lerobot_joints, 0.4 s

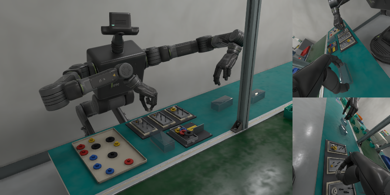R joints 116 39 -82 128 83 -65 33, 431 -18 68, -1 -1 -100, 51 86 -1, 1, tips 15 34 125, 16 56 125, 6 44 67, -10 41 60, -22 40 54. L joints 127 73 -90 86 128 -91 -62, 502 381 121, 0 0 -100, -17 99 0, 59, tips 15 -10 125, 24 -84 125, 6 -84 125, -10 -40 66, -21 -39 60. Torso joints 90. Base. Camera 1400 -604 661, -78 46 -43, 53 84 -7
{"right_j1.pos": 116.0, "right_j2.pos": 39.2, "right_j3.pos": -82.2, "right_j4.pos": 127.5, "right_j5.pos": 82.7, "right_j6.pos": -65.1, "right_j7.pos": 33.1, "right_grip.pos": 1, "right_thumb_x.pos": 14.9, "right_thumb_y.pos": 33.9, "right_thumb_z.pos": 124.6, "right_index_x.pos": 16.4, "right_index_y.pos": 55.7, "right_index_z.pos": 125.4, "right_middle_x.pos": 6.2, "right_middle_y.pos": 43.8, "right_middle_z.pos": 67.5, "right_ring_x.pos": -9.6, "right_ring_y.pos": 41.4, "right_ring_z.pos": 59.8, "right_little_x.pos": -21.8, "right_little_y.pos": 40.2, "right_little_z.pos": 54.0, "left_j1.pos": 126.7, "left_j2.pos": 73.2, "left_j3.pos": -90.2, "left_j4.pos": 85.6, "left_j5.pos": 127.8, "left_j6.pos": -90.6, "left_j7.pos": -61.9, "left_grip.pos": 62, "left_thumb_x.pos": 15.2, "left_thumb_y.pos": -9.8, "left_thumb_z.pos": 124.6, "left_index_x.pos": 23.8, "left_index_y.pos": -84.3, "left_index_z.pos": 125.3, "left_middle_x.pos": 6.2, "left_middle_y.pos": -84.2, "left_middle_z.pos": 125.5, "left_ring_x.pos": -9.6, "left_ring_y.pos": -40.3, "left_ring_z.pos": 66.0, "left_little_x.pos": -21.2, "left_little_y.pos": -39.0, "left_little_z.pos": 59.8, "t1.pos": 90.2, "forward.pos": 0.0, "left.pos": 0.0, "turn_left.pos": 0.0}

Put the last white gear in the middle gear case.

{"right_j1.pos": 114.5, "right_j2.pos": 30.5, "right_j3.pos": -84.7, "right_j4.pos": 124.5, "right_j5.pos": 75.2, "right_j6.pos": -64.9, "right_j7.pos": 40.8, "right_grip.pos": 0, "right_thumb_x.pos": 15.7, "right_thumb_y.pos": 38.9, "right_thumb_z.pos": 123.1, "right_index_x.pos": 16.9, "right_index_y.pos": 50.3, "right_index_z.pos": 124.2, "right_middle_x.pos": 6.1, "right_middle_y.pos": 43.6, "right_middle_z.pos": 68.0, "right_ring_x.pos": -9.7, "right_ring_y.pos": 41.1, "right_ring_z.pos": 60.1, "right_little_x.pos": -21.6, "right_little_y.pos": 40.2, "right_little_z.pos": 53.9, "left_j1.pos": 126.7, "left_j2.pos": 73.2, "left_j3.pos": -90.2, "left_j4.pos": 85.7, "left_j5.pos": 127.8, "left_j6.pos": -90.5, "left_j7.pos": -61.8, "left_grip.pos": 62, "left_thumb_x.pos": 15.4, "left_thumb_y.pos": -9.3, "left_thumb_z.pos": 124.6, "left_index_x.pos": 23.7, "left_index_y.pos": -83.7, "left_index_z.pos": 125.3, "left_middle_x.pos": 6.2, "left_middle_y.pos": -83.9, "left_middle_z.pos": 125.4, "left_ring_x.pos": -9.6, "left_ring_y.pos": -40.3, "left_ring_z.pos": 66.0, "left_little_x.pos": -20.8, "left_little_y.pos": -38.9, "left_little_z.pos": 59.6, "t1.pos": 90.4, "forward.pos": 0.0, "left.pos": 0.0, "turn_left.pos": 0.0}
